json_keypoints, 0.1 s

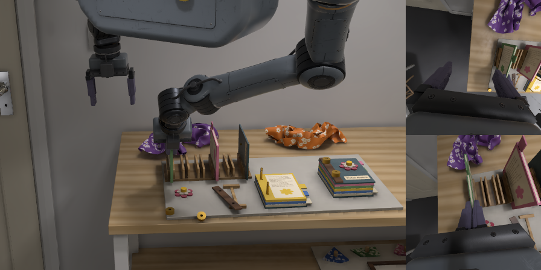R 336 227 114, 52 35 -78, 56 -83 0, 6. L 318 397 227, 7 -2 -100, 46 -89 5, 94. Base. Camera -886 -515 731, 82 43 -38, 47 -88 1
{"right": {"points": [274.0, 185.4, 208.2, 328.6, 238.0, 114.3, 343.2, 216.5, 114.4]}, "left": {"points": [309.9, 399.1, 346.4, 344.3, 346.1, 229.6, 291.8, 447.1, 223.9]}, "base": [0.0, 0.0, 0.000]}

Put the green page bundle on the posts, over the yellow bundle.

{"right": {"points": [274.1, 185.3, 221.2, 330.3, 235.5, 127.4, 341.5, 219.0, 127.4]}, "base": [0.0, 0.2, 0.000]}
